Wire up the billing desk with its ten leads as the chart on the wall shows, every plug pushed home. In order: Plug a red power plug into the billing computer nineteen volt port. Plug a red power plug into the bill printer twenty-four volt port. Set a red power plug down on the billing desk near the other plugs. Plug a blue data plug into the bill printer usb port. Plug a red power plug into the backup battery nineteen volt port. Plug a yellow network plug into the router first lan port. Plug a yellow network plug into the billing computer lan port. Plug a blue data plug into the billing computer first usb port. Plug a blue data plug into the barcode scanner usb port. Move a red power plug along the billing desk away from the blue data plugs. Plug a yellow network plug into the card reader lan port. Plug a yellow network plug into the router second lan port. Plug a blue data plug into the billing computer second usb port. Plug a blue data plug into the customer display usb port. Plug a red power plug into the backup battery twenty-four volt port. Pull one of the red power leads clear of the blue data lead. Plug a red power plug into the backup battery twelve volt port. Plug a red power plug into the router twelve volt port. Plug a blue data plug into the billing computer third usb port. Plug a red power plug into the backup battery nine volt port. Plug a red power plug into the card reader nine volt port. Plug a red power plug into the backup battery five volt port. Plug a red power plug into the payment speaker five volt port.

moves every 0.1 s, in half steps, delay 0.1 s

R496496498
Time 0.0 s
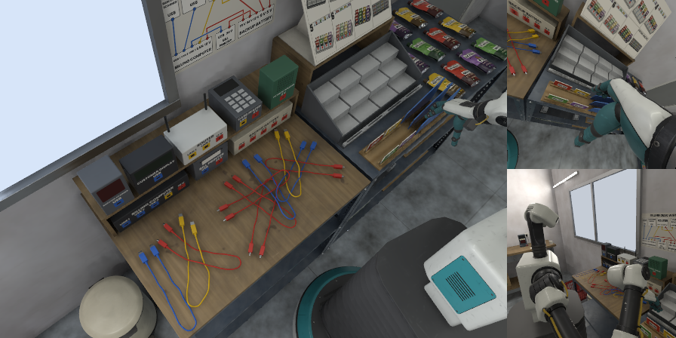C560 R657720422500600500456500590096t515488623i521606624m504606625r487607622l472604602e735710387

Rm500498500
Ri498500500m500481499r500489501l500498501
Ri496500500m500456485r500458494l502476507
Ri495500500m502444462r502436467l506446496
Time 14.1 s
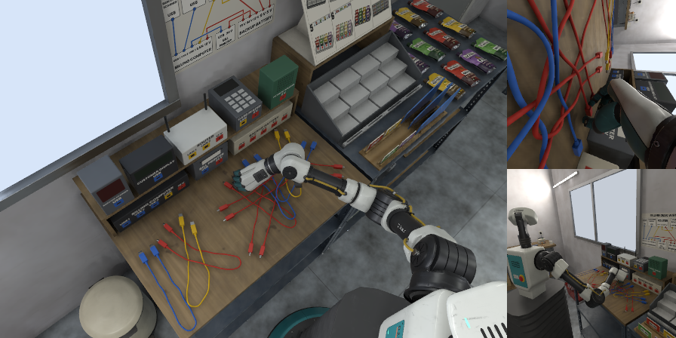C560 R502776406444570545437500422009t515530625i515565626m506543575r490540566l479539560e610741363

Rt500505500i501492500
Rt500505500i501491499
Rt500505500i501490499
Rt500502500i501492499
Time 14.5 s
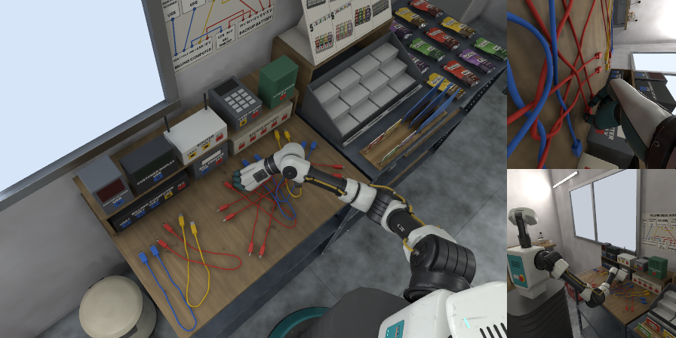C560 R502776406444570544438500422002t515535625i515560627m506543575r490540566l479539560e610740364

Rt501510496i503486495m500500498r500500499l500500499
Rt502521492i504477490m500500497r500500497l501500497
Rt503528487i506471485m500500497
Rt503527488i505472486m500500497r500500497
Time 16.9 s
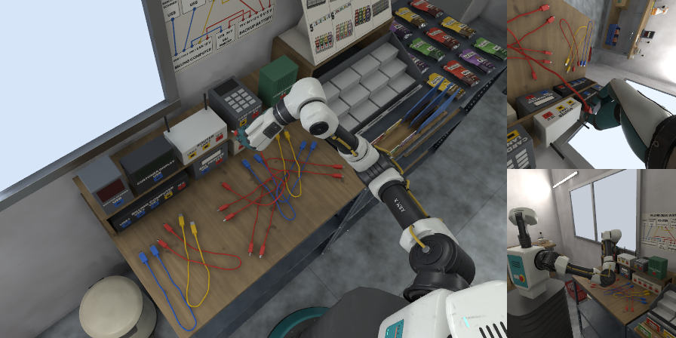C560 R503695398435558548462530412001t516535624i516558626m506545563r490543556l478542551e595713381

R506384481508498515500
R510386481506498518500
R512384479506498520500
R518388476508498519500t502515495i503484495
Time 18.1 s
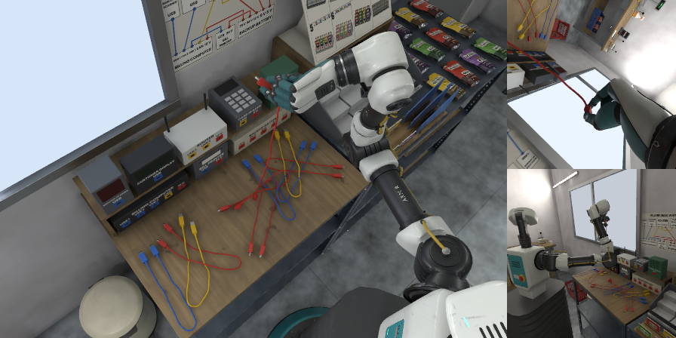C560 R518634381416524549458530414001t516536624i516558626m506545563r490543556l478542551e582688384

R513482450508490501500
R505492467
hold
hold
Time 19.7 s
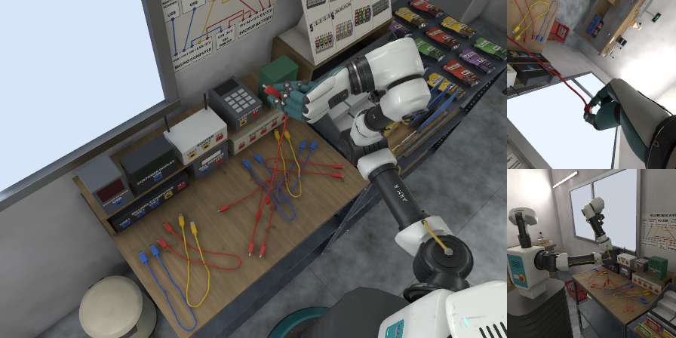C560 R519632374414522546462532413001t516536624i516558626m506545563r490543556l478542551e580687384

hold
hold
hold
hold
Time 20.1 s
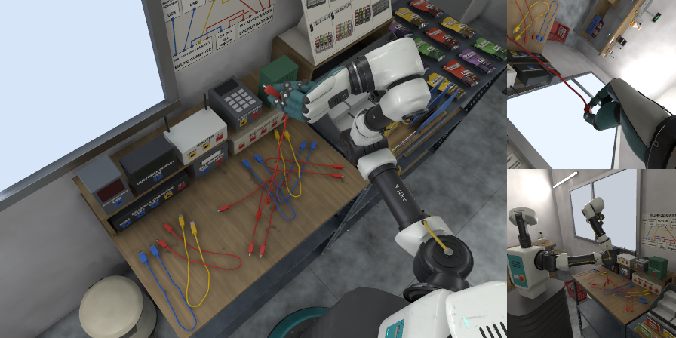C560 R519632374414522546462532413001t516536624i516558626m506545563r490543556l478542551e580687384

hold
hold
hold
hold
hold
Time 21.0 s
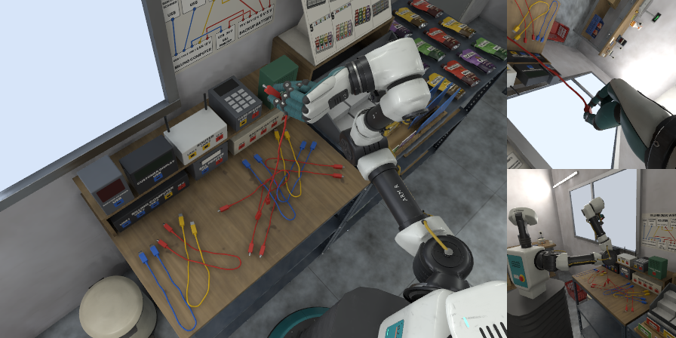C560 R519632374414522546462532414001t516536624i516558627m506545563r490543556l478542551e580687384

hold
hold
hold
hold
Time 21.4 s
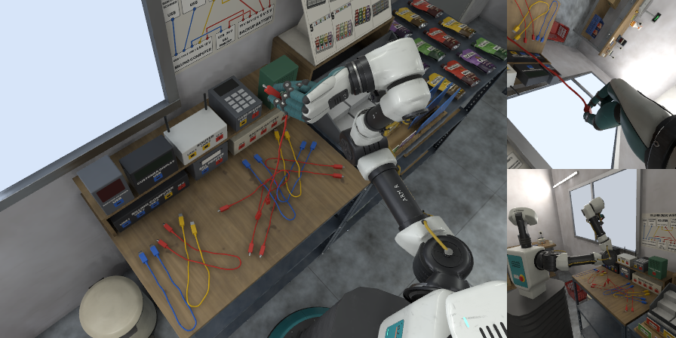C560 R519632374414522546462532414001t516536624i517558627m506545563r490543556l478542551e580687384

hold
hold
hold
hold
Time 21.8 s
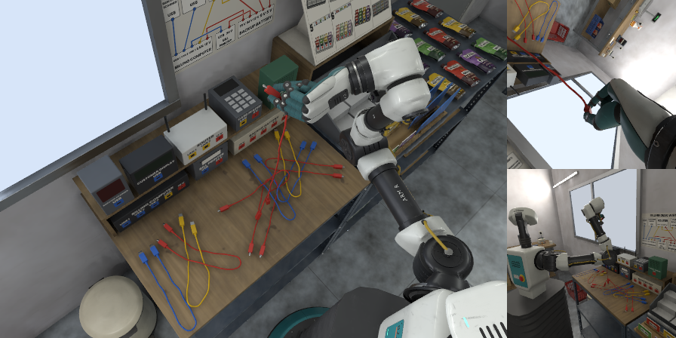C560 R519632374414522546462532413001t516536624i517558627m506545563r490543556l478542551e580687384

hold
hold
hold
hold
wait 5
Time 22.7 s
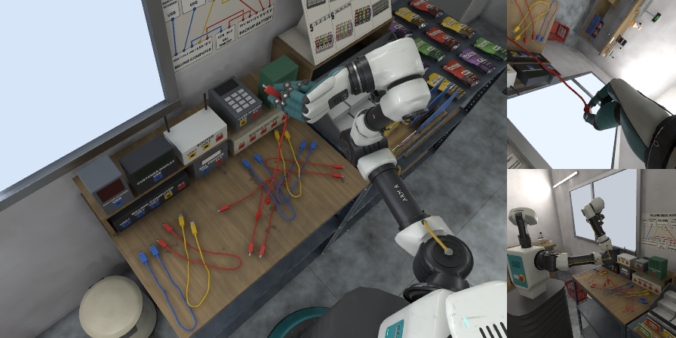C560 R519632374414522546462532413001t516536624i517558627m506545563r490543556l478542551e580687384

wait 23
Rt502513496
hold
hold
hold
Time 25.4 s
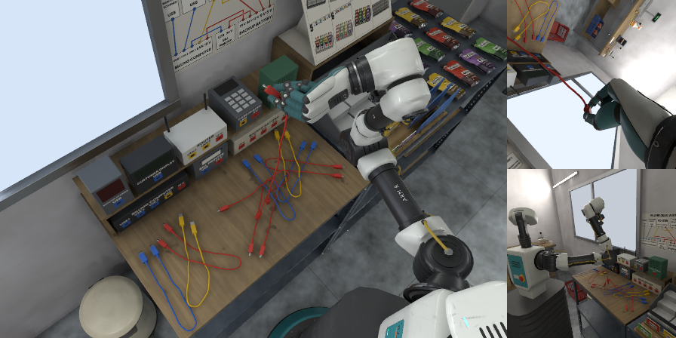C560 R519632374414522546462532414001t516535624i517558627m506545563r490543556l478542551e580687384

hold
hold
hold
hold
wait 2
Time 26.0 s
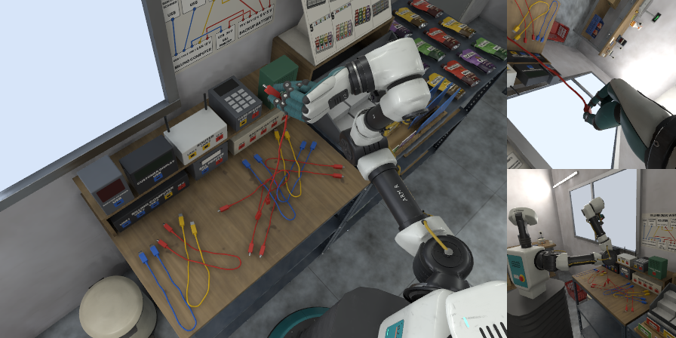C560 R519632374414522546462532413001t516535624i517558627m506545563r490543556l478542551e580687384

R508500483
R517502468
R526504453
R531506443
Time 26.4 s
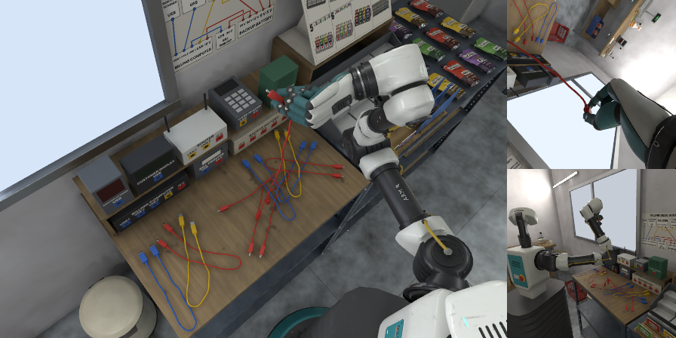C560 R521633371414522546461532414001t516535624i517558627m506545563r490543556l478542551e582687384

R532506439
R530508441
R525506449t502516495i502482493
R520504458t502514495i502483493
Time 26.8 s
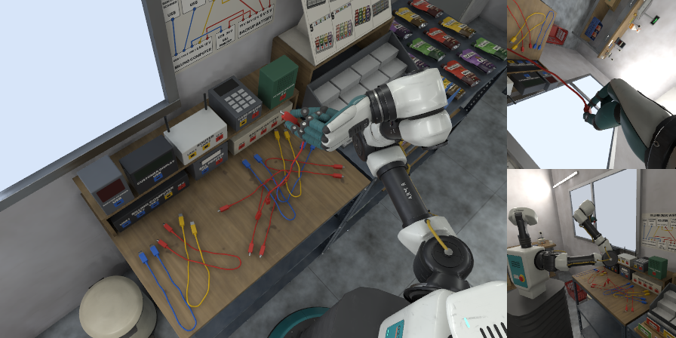C560 R528635359414521547461532414001t516535624i517558627m506545563r490543556l478542551e587686386

R512500475t501513496i502485494
R505496487
hold
hold
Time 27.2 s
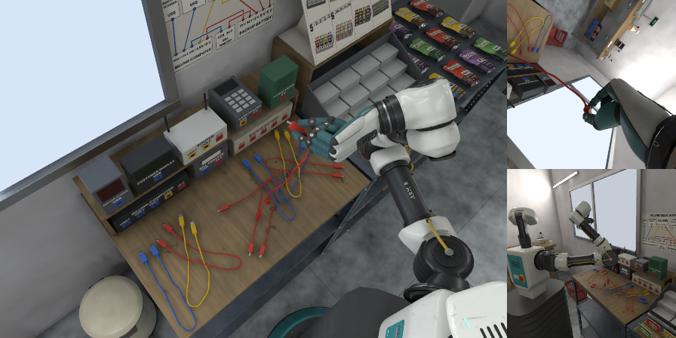C560 R530636355414522546462532414002t517535625i516557626m506545563r490543556l478542551e589684386

hold
R498496496
hold
hold
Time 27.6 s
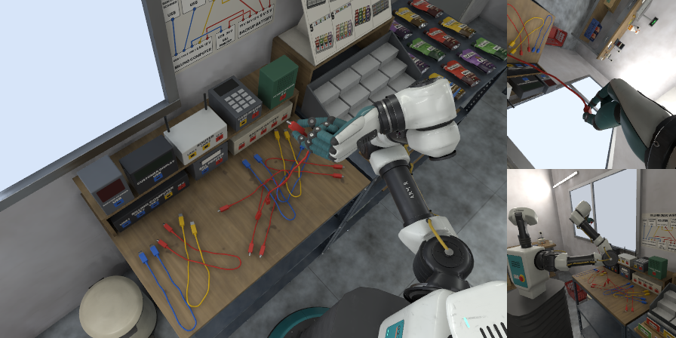C560 R530636355414522546462532413002t517535625i516557626m506545563r490543556l478542551e589684386

hold
R500496496
hold
hold
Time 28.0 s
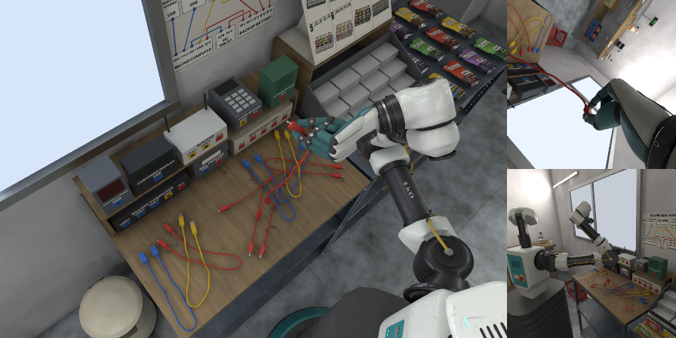C560 R530636356414522546462532413002t517535625i516557626m506545563r490543556l478542551e589684386

hold
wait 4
R495488492498496502500
R489480487494492503500t499514495
R484470479490486505500
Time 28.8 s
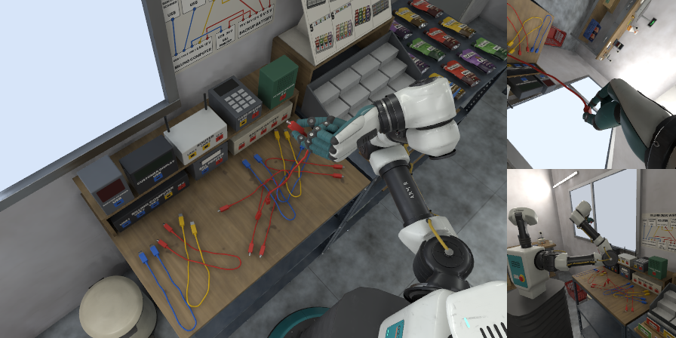C560 R529634355413522544464530412002t517535625i516557626m506545563r490543556l478542551e587684386

R479464470489482507500
R472464463485478508500
R466472457482474506500
R455486454480472502500
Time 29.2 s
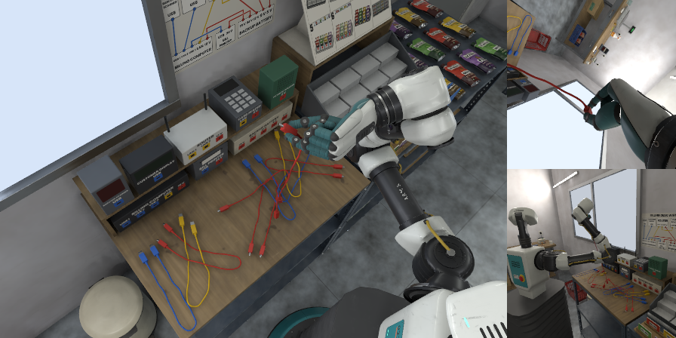C560 R524628348406522528476519405001t515535624i516557626m506545563r490543556l478542551e577684383

R449500451480472498500t502517495i503483494
R443512449480474498500t502519493i503481492
R443516449482476500500t502514496i502486495
R447518453482480502500
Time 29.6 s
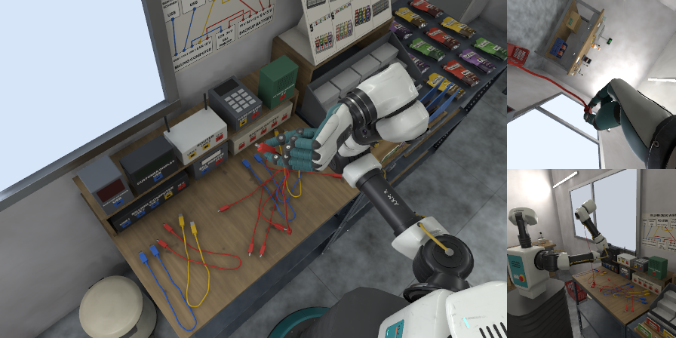C560 R513631337403525506495506400001t515535624i516557626m506545563r490543556l478542551e565690376

R454516458484484502500
R464512465486486501500
R473508473488490501500
R486504483492494501500
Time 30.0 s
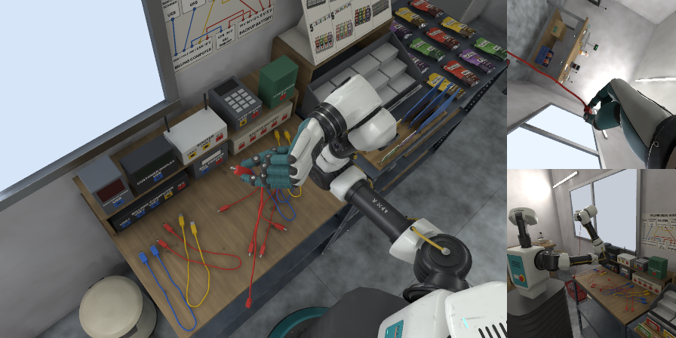C560 R504634330403525494505495400002t515535625i516557626m506545563r490543556l478542551e558697370

hold
hold
R502496496
hold
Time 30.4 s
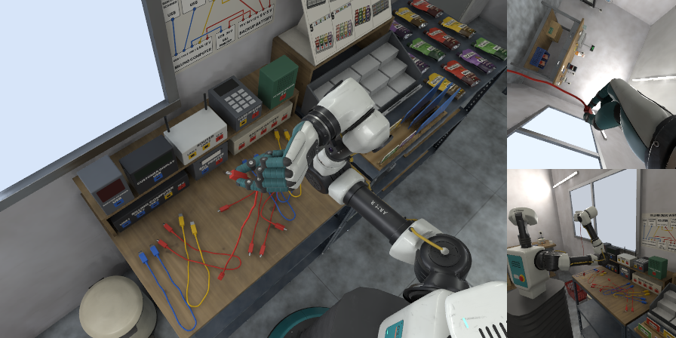C560 R504634330403525493506494400002t515535625i516557626m506545563r490543556l478542551e558698370

hold
hold
hold
hold
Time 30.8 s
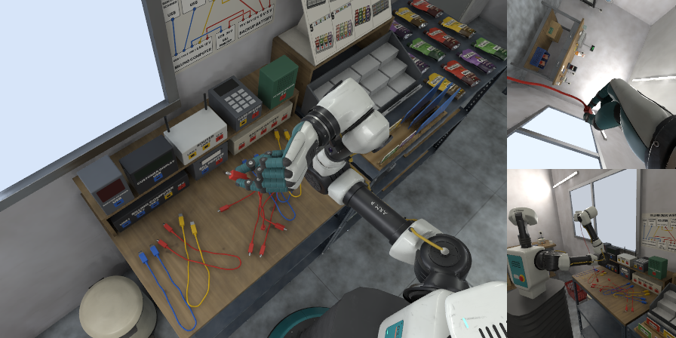C560 R504634329403525493506494400002t515535625i516557626m506545563r490543556l478542551e557698370

hold
hold
hold
hold
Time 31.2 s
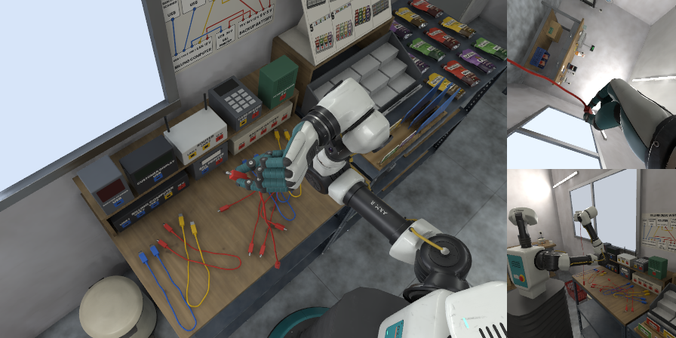C560 R504634329403525493506494400002t515535625i516557626m506545563r490543556l478542551e557698370

hold
hold
hold
hold
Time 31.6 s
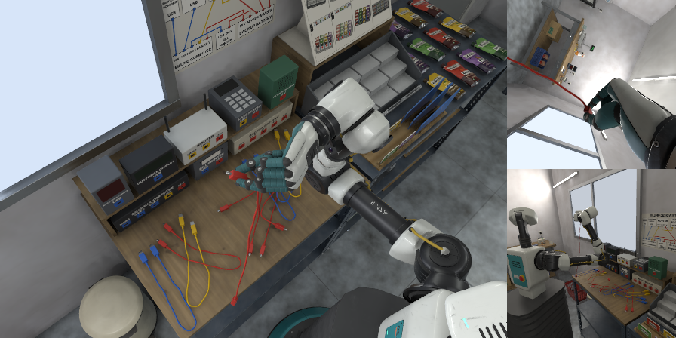C560 R504634329403525493506494400002t515535625i516557626m506545563r490543556l478542551e557698370

hold
hold
hold
hold
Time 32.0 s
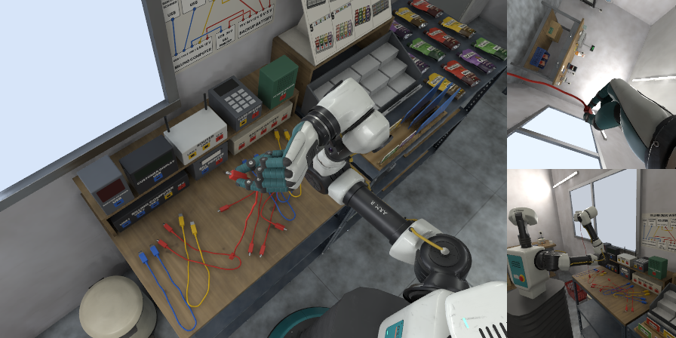C560 R504634329403525493506494400002t515535625i516557626m506545563r490543556l478542551e557698370

hold
hold
hold
hold
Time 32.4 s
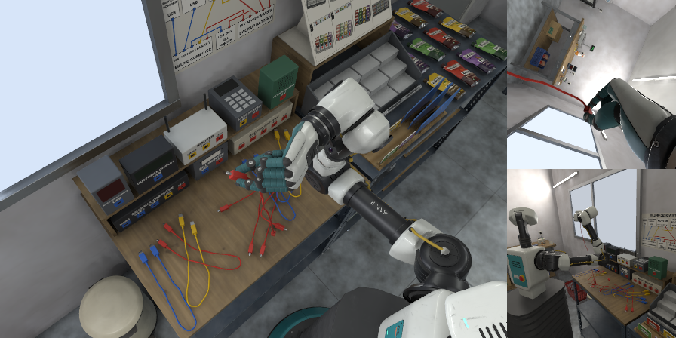C560 R504634329403525493506494400002t515535625i516557626m506545563r490543556l478542551e557698370

hold
hold
hold
hold
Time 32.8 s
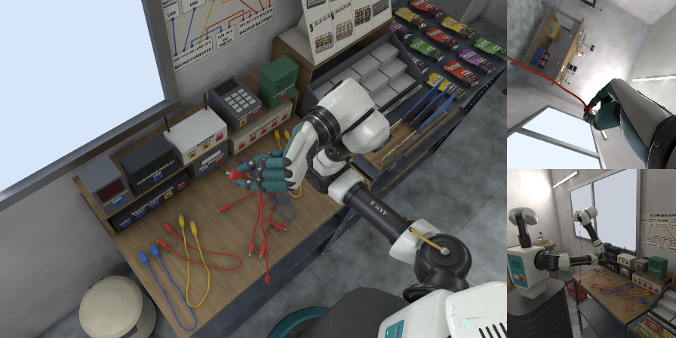C560 R504634329403525493506494400002t515535625i516557626m506545563r490543556l478542551e557698370

hold
hold
hold
Rt502515495i502487496
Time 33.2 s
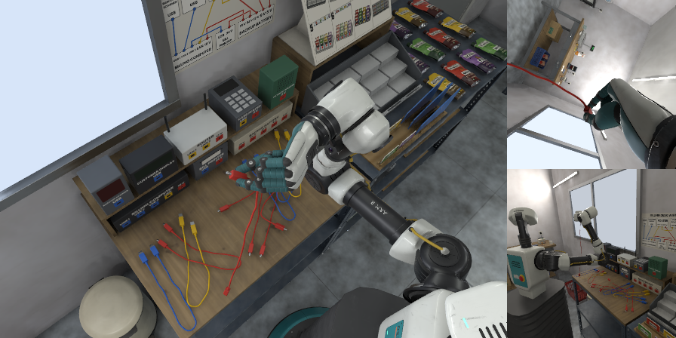C560 R504634329403525493506494400002t515535625i516557626m506545563r490543556l478542551e557698370

hold
hold
hold
hold
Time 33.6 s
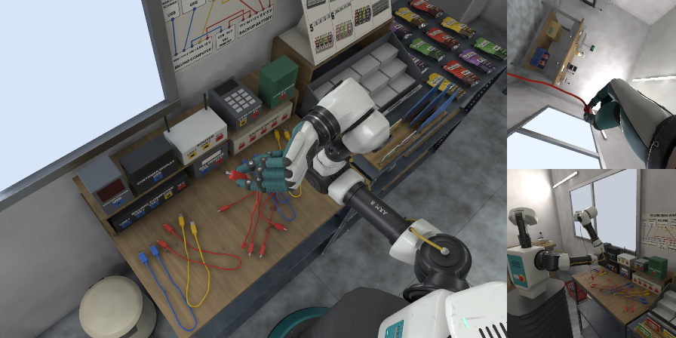C560 R504634329403525493506494400001t515535624i516558627m506545563r490543556l478542551e557698370

hold
hold
hold
hold
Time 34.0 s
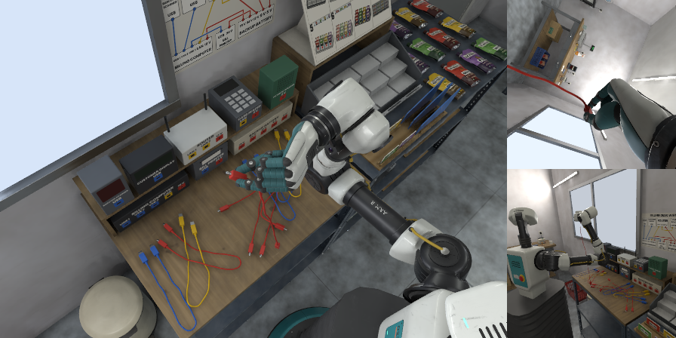C560 R504634329403525493506494400001t515535624i516558627m506545563r490543556l478542551e557698370

hold
hold
hold
hold
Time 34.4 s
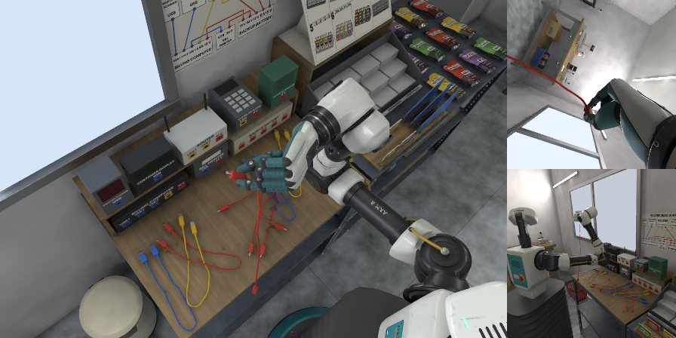C560 R504634329403525493506494400001t515536624i516558627m506545563r490543556l478542551e557698370

hold
hold
hold
hold
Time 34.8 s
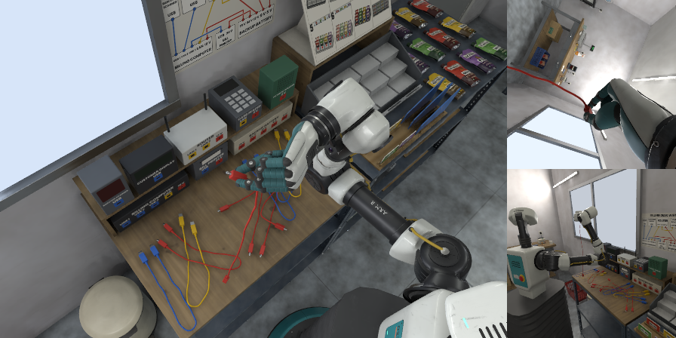C560 R504634329403525493506494400001t515536624i516558627m506545563r490543556l478542551e557698370

hold
hold
hold
hold
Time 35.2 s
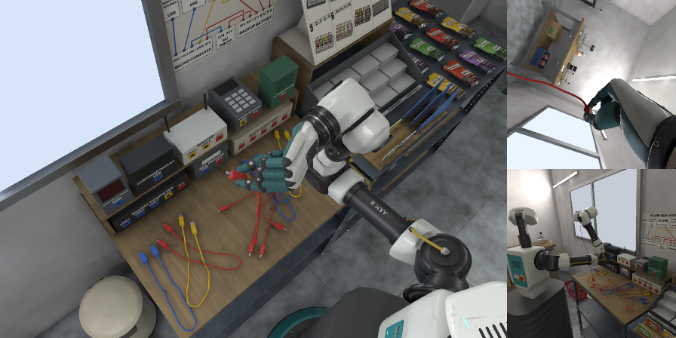C560 R504634329403525493506494400001t515536624i516558627m506545563r490543556l478542551e557698370

hold
hold
hold
hold
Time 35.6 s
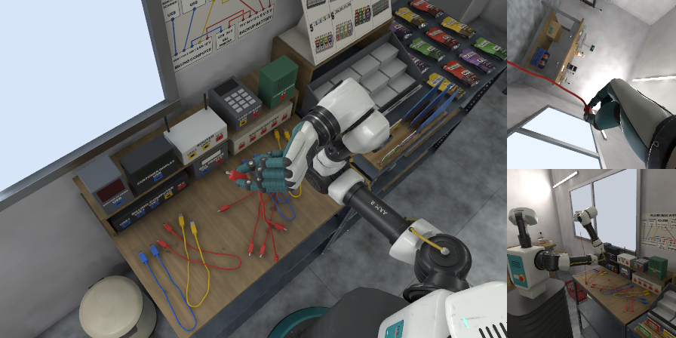C560 R504634329403525493506494400001t515536624i516558627m506545563r490543556l478542551e557698370

hold
hold
hold
hold
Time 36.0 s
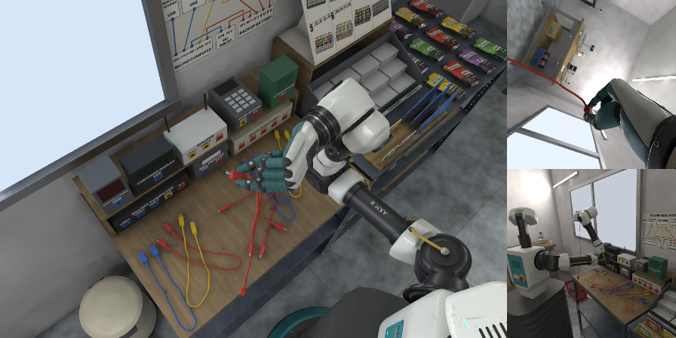C560 R504634329403525493506494400001t515536624i516558627m506545563r490543556l478542551e557698370

hold
hold
hold
hold
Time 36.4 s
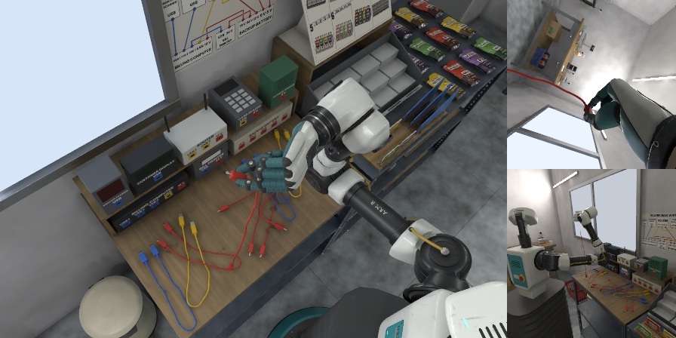C560 R504634329403525493506494400001t515536624i516558627m506545563r490543556l478542551e557698370

hold
hold
hold
hold
